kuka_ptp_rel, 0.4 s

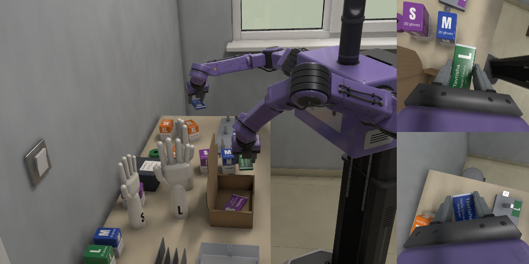R joints 125 111 52 107 6 113 57, 337 -670 138, -5 -56 -83, -100 8 1, 49. L joints 120 -3 50 104 -24 -28 135, 340 -137 113, -17 -44 -88, -93 36 0, 49. Torso joints 771. Base. Camera 875 992 896, -27 -84 -47, -94 34 -6

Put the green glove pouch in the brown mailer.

R: PTP_REL {A1 0.76, A2 -2.41, A3 6.25, A4 6.35, A5 4.54, A6 3.57, A7 -11.59}
R: GRIP(44.6)
L: PTP_REL {A1 -0.11, A2 10.08, A3 -4.81, A4 -0.20, A5 1.14, A6 -2.50, A7 -3.21}
L: GRIP(44.6)
